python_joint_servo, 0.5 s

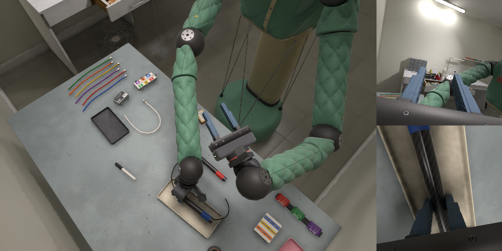R joints 73 -19 -94 34 -113 65 -44, 929 364 23, 28 6 -96, 93 21 29, 23. L joints 40 38 -9 90 147 -86 -56, 771 342 483, -21 -95 25, -98 22 0, 45. Torso joints 743. Camera 1049 592 1072, -29 -39 -87, -77 63 -3
right.servo_j([1.277, -0.335, -1.637, 0.586, -1.971, 1.135, -0.769])
right.gripper.move(0.023)
left.servo_j([0.695, 0.658, -0.150, 1.573, 2.559, -1.493, -0.980])
left.gripper.move(0.045)
torso.move(0.743)

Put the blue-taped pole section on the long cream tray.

right.servo_j([1.276, -0.338, -1.637, 0.577, -1.969, 1.134, -0.775])
right.gripper.move(0.038)
left.servo_j([0.695, 0.657, -0.151, 1.572, 2.558, -1.493, -0.980])
